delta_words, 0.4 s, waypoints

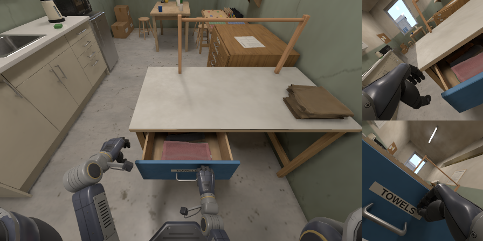R 93 704 295, -2 68 73, -2 -73 68, 0, tips 15 39 124, 21 49 124, 4 44 122, -12 49 121, -28 53 109. L -238 550 309, 4 97 26, 2 26 -97, 45, tips 15 -17 124, 21 -77 125, 4 -76 125, -13 -76 121, -27 -78 109. Base. Head 0 48. Camera 1415, 0 74 67, 100 0 0

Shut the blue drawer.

R right 2 down 2 away 44 tipaway 0t500504499i500500500m499507503r500502501l500501500 L away 1 tipaway 0 open 1t500500500i500500500r499500501l500500500 B500500500 E500500
